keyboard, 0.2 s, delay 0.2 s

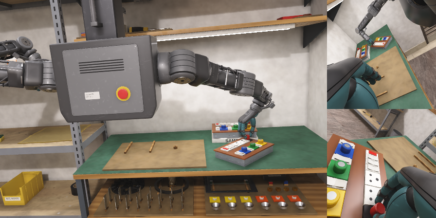R 410 468 1366, 0 100 -1, -97 0 -24, 14, tips 15 33 124, 24 64 125, 6 61 125, -10 40 65. L -538 119 1257, -1 100 2, -100 0 -6, 96, tips 15 12 123, 21 -106 124, 4 -106 125, -13 -107 122. Base. Camera 538, -2 21 98, 100 8 0

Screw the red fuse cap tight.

R> f1 e13 x14 thumb 1 1 0 index 0 -2 0 middle 0 -1 0 ring 0 0 -3
